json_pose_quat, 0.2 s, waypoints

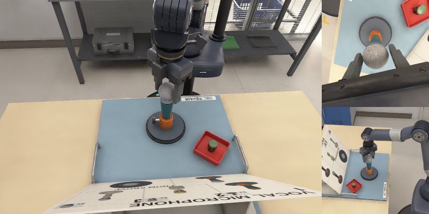R 524 -41 177, 0 0 -100, 62 78 0, 60. Camera 957 -11 606, -66 -7 -75, -13 99 2
{"arm": {"position": [0.524, -0.041, 0.177], "rotation": [0.003, 0.330, 0.944, -0.001], "gripper": 0.060}}

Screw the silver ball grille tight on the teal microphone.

{"arm": {"position": [0.524, -0.041, 0.176], "gripper": 0.020}}
